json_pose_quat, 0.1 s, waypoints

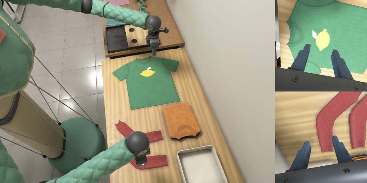R 598 -435 173, 0 0 -100, -4 100 0, 46. L 791 215 204, 0 0 -100, -3 -100 0, 46. Base. Camera 607 -667 1073, 3 56 -83, 99 -15 -6
{"right": {"position": [0.598, -0.435, 0.173], "rotation": [0.002, 0.021, -1.000, 0.001], "gripper": 0.046}, "left": {"position": [0.791, 0.215, 0.204], "rotation": [0.002, -1.000, 0.015, 0.001], "gripper": 0.046}, "base": [0.000, 0.000, 0.000]}

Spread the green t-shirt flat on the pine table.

{"right": {"position": [0.598, -0.436, 0.173], "rotation": [0.002, 0.024, -1.000, -0.001]}, "left": {"position": [0.793, 0.194, 0.203], "rotation": [0.001, -1.000, 0.013, 0.002]}, "base": [0.000, 0.018, 0.000]}
